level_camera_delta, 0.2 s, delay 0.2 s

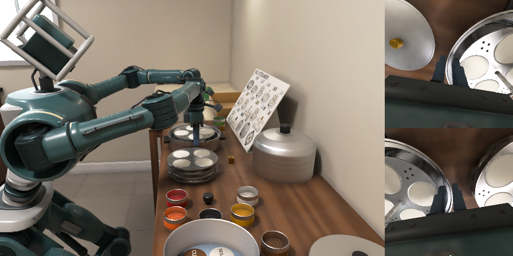R 7 430 1060, 0 100 -1, 6 -1 -100, 15. L -7 429 1264, 0 100 1, 6 1 -100, 15. Base. Camera 1315, -1 34 94, 100 2 0

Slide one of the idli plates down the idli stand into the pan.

R499528503501500500501 L501528497499500500501
